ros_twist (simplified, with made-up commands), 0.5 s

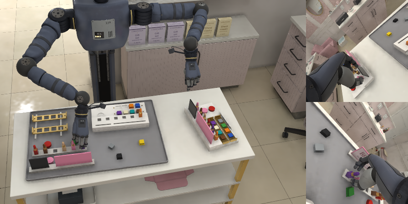R 625 -185 63, -1 -20 -98, 100 -2 0, 32, tips 15 23 124, 24 70 125, 6 71 125, -10 40 66, -22 39 60. L 460 390 197, 1 0 -100, -100 10 -1, 21, tips 15 -22 124, 15 -72 125, 6 -44 74, -10 -40 66, -21 -39 60. Base. Camera 1764 -155 1468, -68 19 -71, 22 97 5

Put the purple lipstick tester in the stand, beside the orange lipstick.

right_twist: {linear: {x: -0.002, y: 0.001, z: -0.028}, angular: {x: -0.04, y: -0.02, z: -0.05}}
right_gripper: {position: 0.023}
right_thumb: {thumb_x: 0.000, thumb_y: 0.009, thumb_z: 0.000}
right_index: {index_x: 0.000, index_y: -0.007, index_z: 0.000}
right_middle: {middle_x: 0.000, middle_y: -0.007, middle_z: 0.000}
right_ring: {ring_x: 0.000, ring_y: 0.000, ring_z: 0.000}
right_little: {little_x: 0.000, little_y: 0.000, little_z: 0.000}
left_twist: {linear: {x: 0.000, y: 0.000, z: 0.000}, angular: {x: 0.00, y: 0.00, z: 0.00}}
left_gripper: {position: 0.021}
left_thumb: {thumb_x: 0.000, thumb_y: 0.000, thumb_z: 0.000}
left_index: {index_x: 0.000, index_y: 0.000, index_z: 0.000}
left_middle: {middle_x: 0.000, middle_y: 0.000, middle_z: 0.000}
left_ring: {ring_x: 0.000, ring_y: 0.000, ring_z: 0.000}
left_little: {little_x: 0.000, little_y: 0.000, little_z: 0.000}
cmd_vel: {linear: {x: 0.000, y: 0.000}, angular: {z: 0.000}}
